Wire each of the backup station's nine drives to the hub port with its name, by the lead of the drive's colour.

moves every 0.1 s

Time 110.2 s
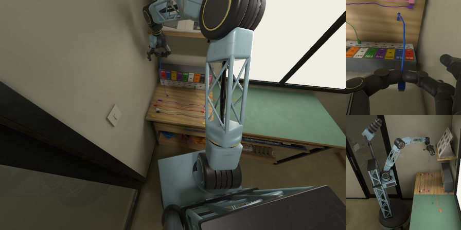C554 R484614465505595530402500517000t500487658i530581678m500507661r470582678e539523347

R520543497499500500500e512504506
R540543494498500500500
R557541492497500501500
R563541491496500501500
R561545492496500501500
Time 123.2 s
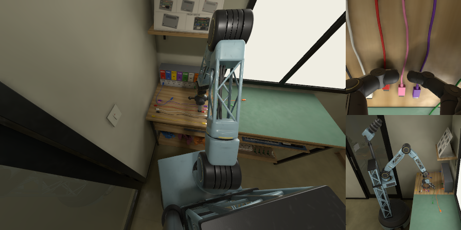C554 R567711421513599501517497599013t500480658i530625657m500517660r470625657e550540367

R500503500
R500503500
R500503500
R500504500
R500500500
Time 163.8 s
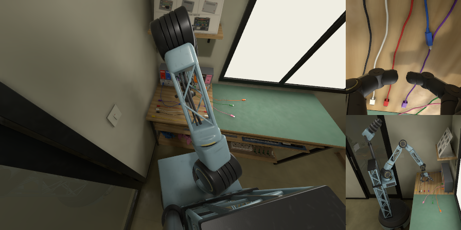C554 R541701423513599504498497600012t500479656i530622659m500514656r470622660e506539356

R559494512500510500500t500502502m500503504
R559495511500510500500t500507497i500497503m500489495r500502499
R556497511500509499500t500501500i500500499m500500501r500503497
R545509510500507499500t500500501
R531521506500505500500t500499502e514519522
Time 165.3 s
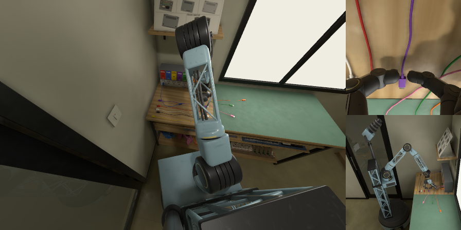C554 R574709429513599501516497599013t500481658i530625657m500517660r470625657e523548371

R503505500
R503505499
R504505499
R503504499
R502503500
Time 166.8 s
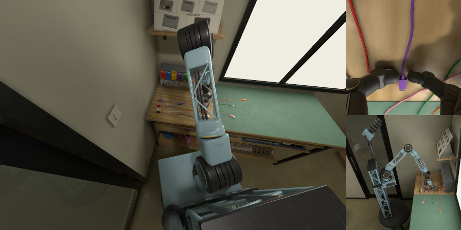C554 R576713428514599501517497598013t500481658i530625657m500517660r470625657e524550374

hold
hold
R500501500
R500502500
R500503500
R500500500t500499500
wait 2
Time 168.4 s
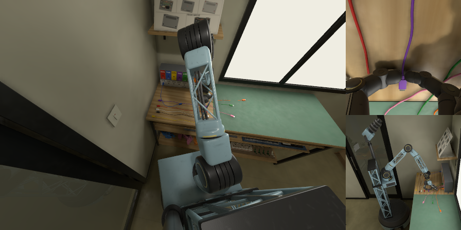C554 R577713428514599501517497598003t500485658i530625657m500512660r470625657e525550374

Rm500495500
Rt500504500m500495500
Rt500504500m500499500
Rt500501499m500496498
Rt500503498i500498502m500494496r500497502
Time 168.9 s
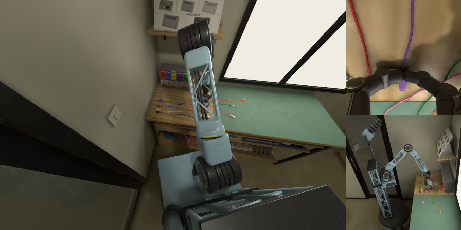C554 R577713428514599501517496598000t500487658i530625657m500509661r470624657e525550374

R500501501i500497503r500496504
Rm500494497r500496504
R500500500r500496503
R500498500i500498501m500493497r500499501
R500493500t500504498i500498502m500492496r500499500
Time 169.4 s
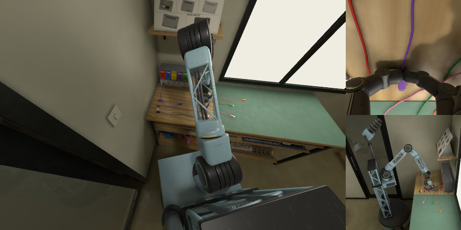C554 R576712428514599501517497598000t500487658i530621660m500508660r470620661e525550373

R500487500r500497502
R500483499t500505497i500496503m500491495r500497502
R500482499i500497502m500490495r500496503
R500484500t500506496i500497503m500490494r500494504
R500491500i500494504m500489493r500493505
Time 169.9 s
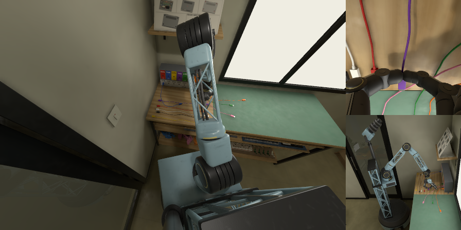C554 R577704428514599501517496598000t500487658i530617663m500508661r470614665e524545369

Rt500507496i500493505m500488493r500493505
Rr500494504
Rt500508495i500493504m500487492r500494504
Ri500498501m500486492r500501500
hold
hold
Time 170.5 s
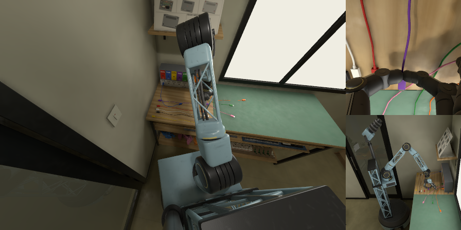C554 R576704428514599501517497598000t500487658i530609669m500508661r470610669e523545369

hold
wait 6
R495489502500497500500
R489476504500494500500
R481459508500488500500
R474449510500484500500
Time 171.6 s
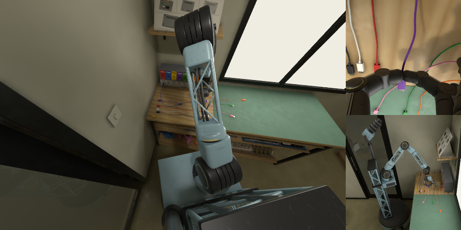C554 R571693431514599503505496600000t500487658i530609669m500508661r470610669e522540364

R466446515500479500500
R459450518499475500500e491477471
R452459523499471500500e492484478
R448466526499468500500e495489483
R446469527500467500500e498492487
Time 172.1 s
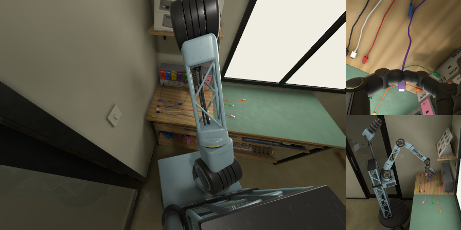C554 R548671442511599508458497591000t500487658i530609669m500508661r470610669e518529350

R446470527500467500500e499494491
R444473527500467500500e499496496
R443479528500467500500e499501502
R443496528500468501500e496510511
R444513526500471501500e493518519
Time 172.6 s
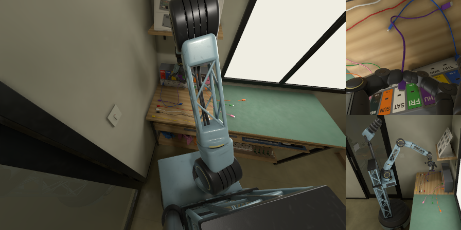C554 R520662456505599512415497553000t500487658i530609669m500508661r470610669e517529350

R447530524500475501500
R451540522501478500500
R456547521501481501500
R459550521501484501500
R467554524501489501500
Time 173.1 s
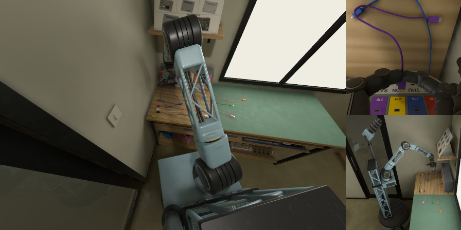C554 R496683468500599513402497520000t500487658i530609669m500508661r470610669e511544364

R474555528501493500500
R485550533501496500500
R493540535
R500526530502500501500
R503514522e500521513
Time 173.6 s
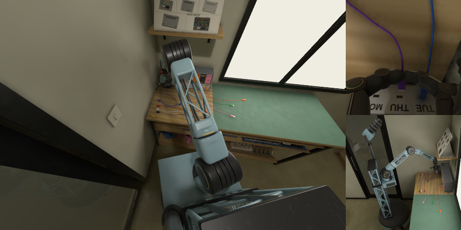C554 R490703483499599513401498514000t500487658i530609669m500508661r470610669e507567379

R503504512
hold
hold
hold
R502498503500500499500
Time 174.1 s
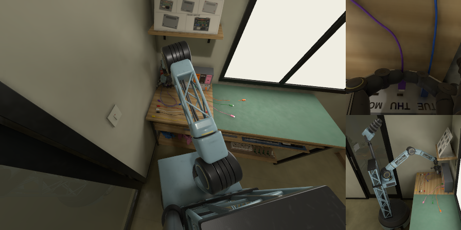C554 R491704485499599514401497515000t500487658i530609669m500508661r470610669e507569381

R504497506500500497500
R504499507
R502503506
R502504506
R501502505
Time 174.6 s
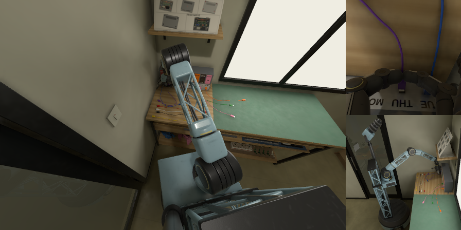C554 R493704488502599514401500515000t500487658i530609669m500508661r470610669e506572382

R500500504500500500500
R500500503
R501500503
R501500503
R501499503
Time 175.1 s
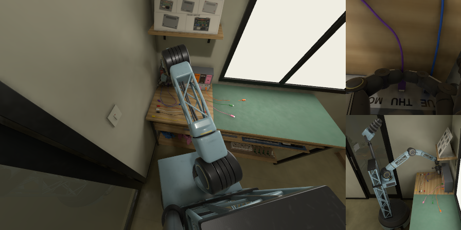C554 R492704489502599514401500515000t500487658i530609669m500508661r470610669e507574383

R501498503
R501497504
hold
R501499504
hold
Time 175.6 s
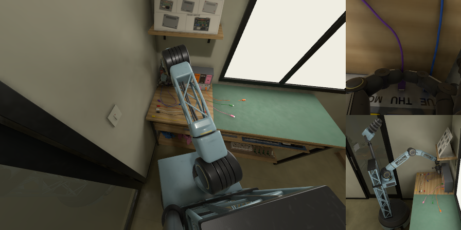C554 R492704490502599514401500515000t500487658i530609669m500508661r470610669e507574383

hold
R501499505
R501499508
R502499509
R503498510
R503498510
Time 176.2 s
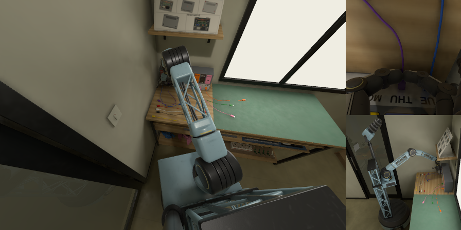C554 R492704491502599513401500515000t500487658i530609669m500508661r470610669e507575384

R503498511
R503499511
R503499510
R502500505
R501500501
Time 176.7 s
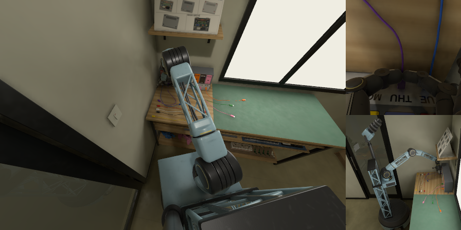C554 R493704492502599514401500515000t500487658i530609669m500507660r470610669e507575384

R501500500
hold
hold
R502500500t500501500i500514490m500503500r500511492
Rt500497499m500507499
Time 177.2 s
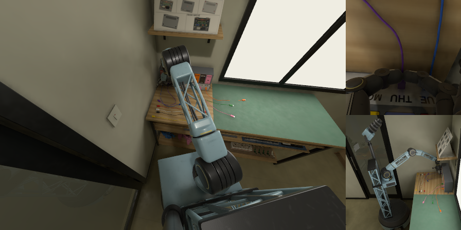C554 R492704491502599514401500515000t500487658i530616664m500509660r470615665e507575383

Rt500492500i500513490m500512499r500509493
Rt500491499m500511499r500505496
Rt500495500m500505500r500505496
Rm500500501r500505496
R500498498
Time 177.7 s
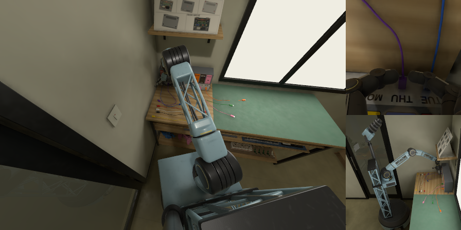C554 R493704491502599514401500515015t500480657i530625657m500518660r470624658e507575383

R500491493
R502482485500501500500
R510480469500507499500r500502498
R519484453499513498500
R527492443499520498500e487460467
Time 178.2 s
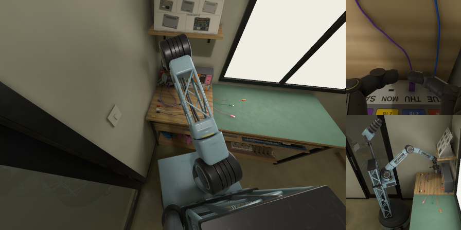C554 R498696476505599514404501526014t500480658i530625657m500517660r470623659e506561376

R533498442499525497500r500503497
R535502441498528496500
R535502442497528496500
R536502442497528496500
R536503442497528497500
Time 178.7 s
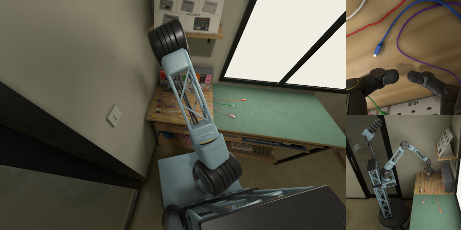C554 R515697447515599507427506568014t500480658i530625657m500517660r470622659e500547361

R535503442497527497500e488486480
R535503442496527497500
R532502446496526497500
R530502452496523498500
R522501464497517498500
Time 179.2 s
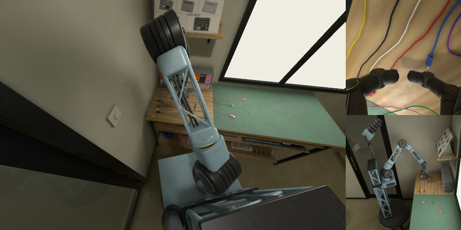C554 R531698419519598495463512592014t500480658i530625657m500517660r470622659e497540353

R514501477498511499500
R506502489498506499500
hold
hold
hold
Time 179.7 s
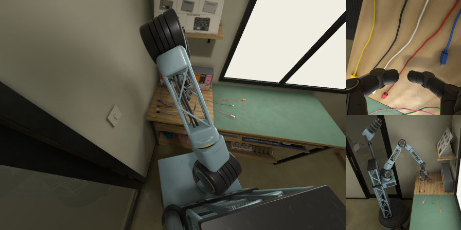C554 R534698415519598492470514594014t500480658i530625657m500517660r470622659e497540352

R504501494
R509503488500499500500
R514504480
R516505477e505495497
R512508482e502499500
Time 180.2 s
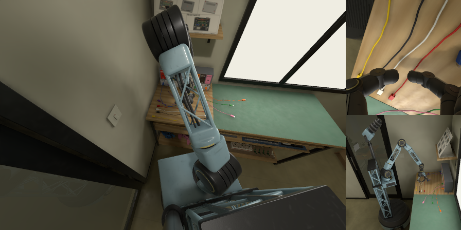C554 R539700407519598492469514594014t500480658i530625657m500517660r470622659e499537351

R506509492e500503504
R501507499e500504504
hold
R500500499
hold
hold
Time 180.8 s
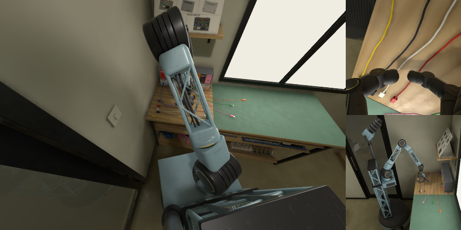C554 R540702406519598492469514594014t500480658i530625657m500517660r470622659e499538352

R500502500
R500504500
R500504500
R500503500
R500503500
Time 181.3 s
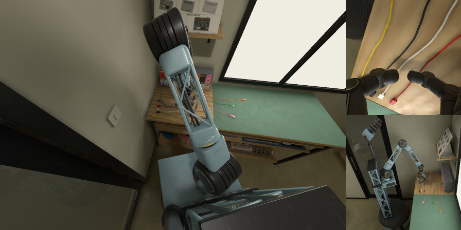C554 R540704406519598492469514594014t500480658i530625657m500517660r470622659e499539353

R500504500
R500504500
R500504500i500502498
R500499500
Ri500502498
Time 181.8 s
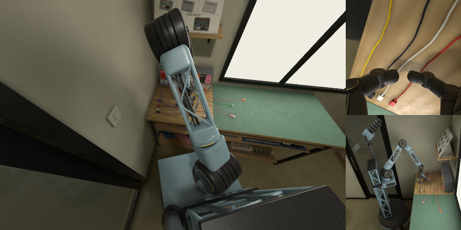C554 R540704406519598492469513594014t500480658i530626656m500517660r470622659e500539354

hold
Ri500499500
hold
Ri500498502
Ri500497502
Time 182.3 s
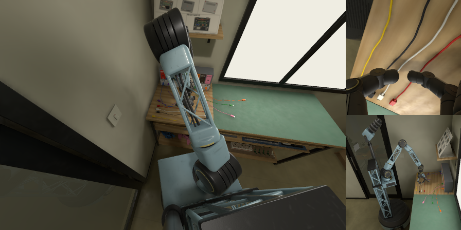C554 R540704406519598492469513594014t500480658i530623659m500517660r470622659e500539354

R501501499
R501502498i500501499
R502502496i500503497
R502502496
R502501495i500501499
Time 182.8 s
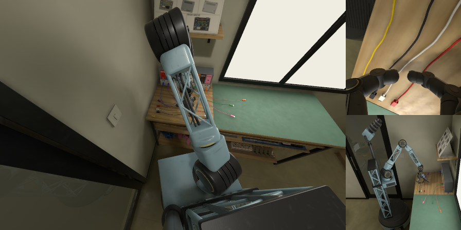C554 R540705405519598492469513594014t500480658i530626655m500517660r470622659e500539354

R502501495
R502502494
R502502495i500499501
R502497496i500498502
R501489498
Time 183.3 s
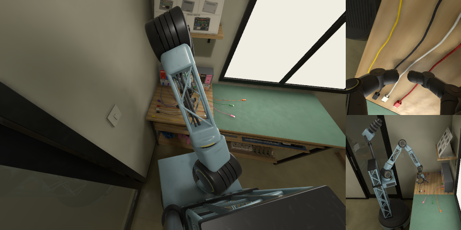C554 R541705402519598492469514594014t500480658i530626656m500517660r470622659e501538353

R500484501
R498484505
R498489506
hold
R500499500
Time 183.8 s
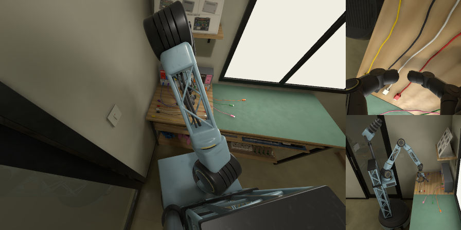C554 R541699404519598492469514594014t500480658i530625657m500517660r470622659e501535349

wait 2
R500501501
R500503502
R499505503
R499505503
R499505504
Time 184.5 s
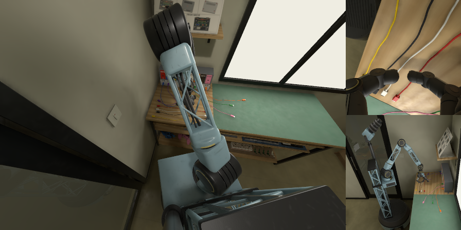C554 R540701405519598492469514594014t500480658i530625657m500517660r470622659e500537351

R500505504
R500505503
R499505503
R499505502
R500504501
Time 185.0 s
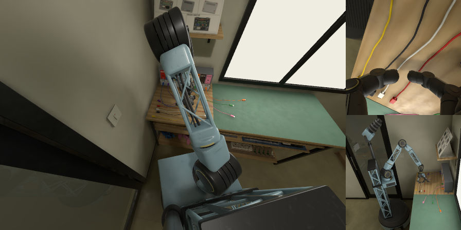C554 R540703406519598492469514594014t500480658i530625657m500517660r470622659e500539353

R500504500
R500503500
R500504500
R500504500
R500500500
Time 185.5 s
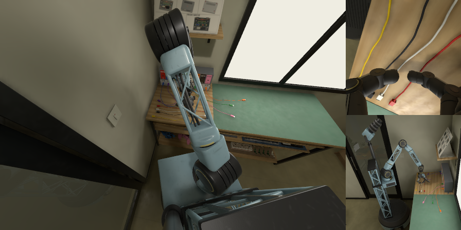C554 R540705407519598492469514594014t500480658i530626655m500517660r470622659e500540355

hold
Ri500498502
hold
hold
hold
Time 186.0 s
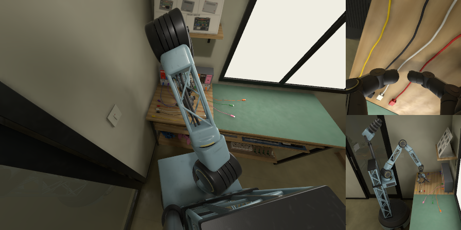C554 R540705407519598492469514594014t500480658i530625656m500517660r470622659e500540354

hold
R500501501
R500501502i500498501
R499502504
R499502505
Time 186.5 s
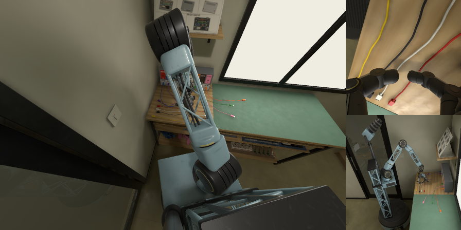C554 R540705407519598492469513594014t500480658i530625656m500517660r470622659e500540355

R498502505i500497503
R498502506i500497503
R498503506
R499503505i500497503
R499503504
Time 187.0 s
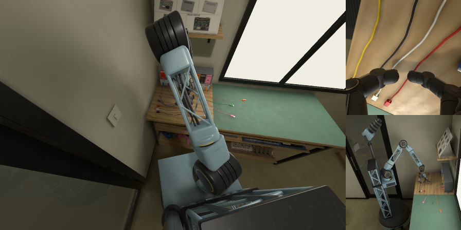C554 R539706410519598492469513594014t500480658i530625656m500517660r470622659e500542356

R499501504
R499494504
R499486503i500501500
R498481505
R497482508i500501499
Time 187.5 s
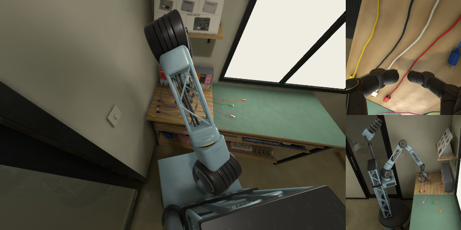C554 R538702412519598492469514594014t500480658i530624657m500517660r470622659e500540354

R498489507
Ri500502498
hold
R500500500
R501499500500501500500
R510499500501505500500
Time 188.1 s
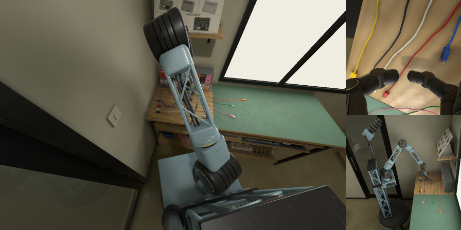C554 R538699414519598492469514594014t500480658i530623659m500517660r470622659e500539353

R522499500503511501500
R538499500506519502500
R550498500507525502500e527495509
R557498500508527502500e529496510
R556501500508527501500e529498511
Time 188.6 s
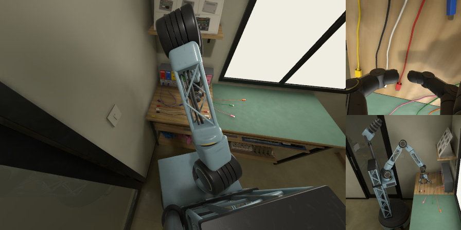C554 R557698414515599495502505600014t500480658i530623659m500517660r470622659e510537357

R545511499507522500500e524505516
R530523499505515500500e518512520
R514526500e511514518
R505520500
R500509500
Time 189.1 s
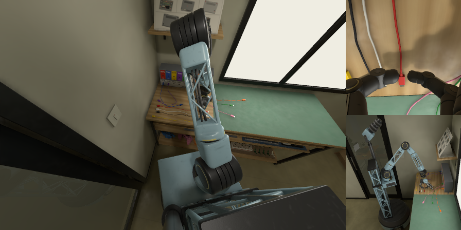C554 R571707414514599499525497597014t500480658i530623659m500517660r470622659e518542365

hold
hold
R500501499
R501502499500499500500
R502503498500498500500
R503504498501497500500
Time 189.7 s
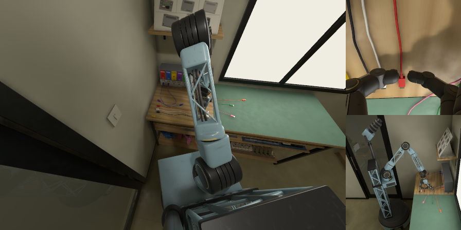C554 R571708413514599499523497597014t500480658i530623659m500517660r470622659e520543366

R503504498501496500500
R503504498500496500500
R503504498500497500500
R501504499
R501504499500499501500
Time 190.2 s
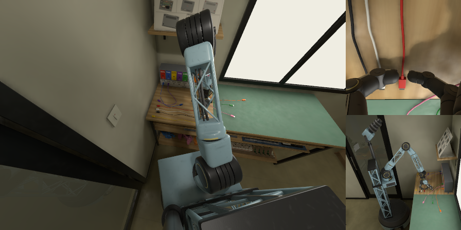C554 R572711413514599501518496598014t500480658i530623659m500517660r470622659e523543367

R500504500
R501504500500500500500
R500503500
R499503500
R500504500
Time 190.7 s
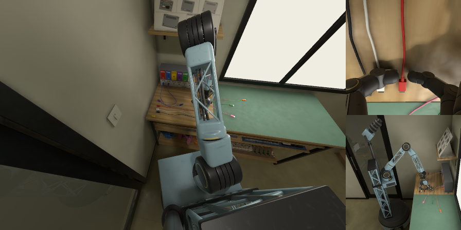C554 R573712413514599501518497598014t500480658i530623659m500517660r470622659e524544368

R500504500
R500500500
Rt500500501
hold
R500500500t500501501
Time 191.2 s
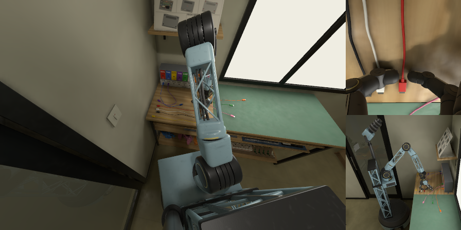C554 R573713413513599501518497598014t500480657i530623659m500517660r470622659e524544368

hold
hold
R503500500t500500501
R506500500501499500500
hold
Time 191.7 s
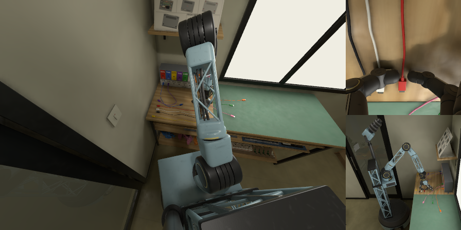C554 R574712413514599501517496598013t500481658i530623659m500517660r470622659e525543368

hold
hold
R502500499t500499501
R503500499
hold
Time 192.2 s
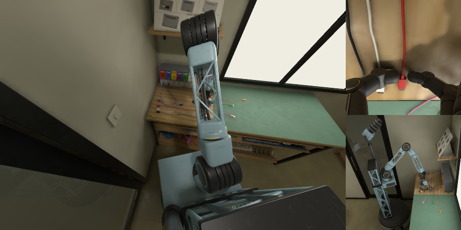C554 R575712413513599502517496598013t500481658i530623659m500517660r470622659e527543368

Rt500499500
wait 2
Rt500504500i500502498m500496500r500502498
Rt500505500m500495500
Rm500495500
Rt500504500m500495500
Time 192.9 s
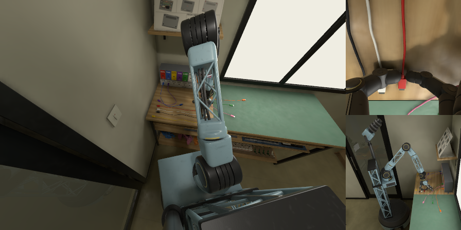C554 R575712412513599502517496598006t500484658i530622660m500513660r470621660e527543368

Rt500504500m500495500
Rt500504500m500495500
Rt500504500m500494500
Rt500500499m500499499
Rt500503497i500502498m500494496r500502498
